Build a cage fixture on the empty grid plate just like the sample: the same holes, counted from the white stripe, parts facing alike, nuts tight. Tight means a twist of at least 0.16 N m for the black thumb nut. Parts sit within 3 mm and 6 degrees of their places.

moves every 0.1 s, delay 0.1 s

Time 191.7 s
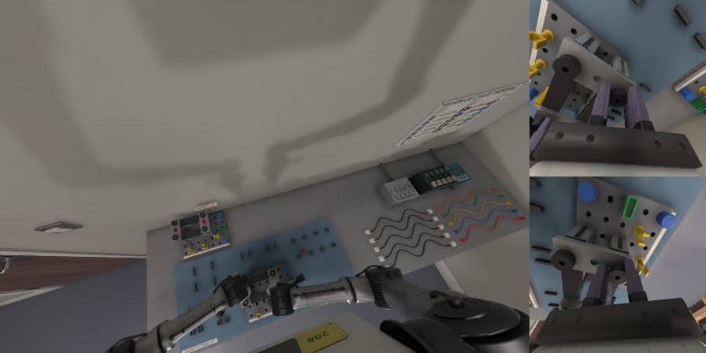C564 R508721223500600500561500421023e587658234 L469721230500600500440500580024e402651190

R500501500500558500500 L500500500500557500500
R500501500500558500500 L500500500500557500500
R500501500500559500500e494496456 L500501500500558500500
R500501500500559500500 L500501500500558500500
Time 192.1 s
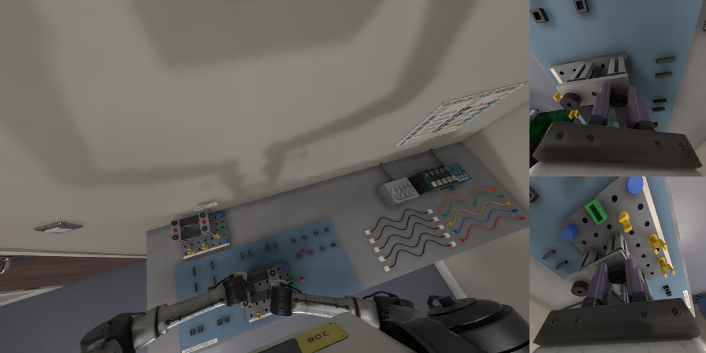C564 R508721223500600500483500401023e587658215 L469721230500600499518500598024e397647204

R500501500500558500500 L500501500500557500500
R500501500500558500500 L500501500500557499500
R500501500500558500500 L500500500500557499500e501485540
R500501500500559500500 L500500500500558500500
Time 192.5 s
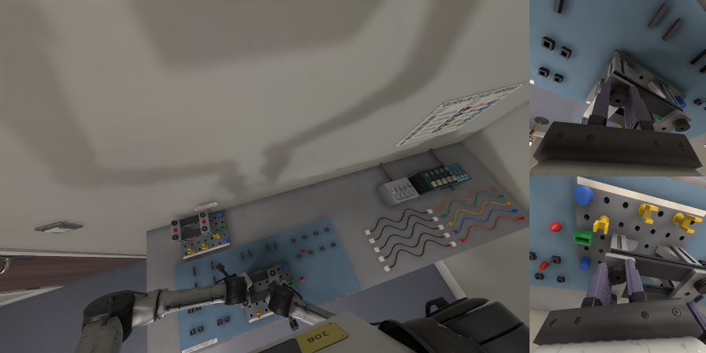C564 R508721223500600500416500446023e582655196 L469721230500600499585500553024e395642219

R500501500500559500500 L500500500500558500500
R500501500500559500500e467484459 L500501500500557499500e507486531
R500501500500558500500 L500501500500557499500e505492518
R500501500500558500500e464482468 L500500500500557500500e503497507
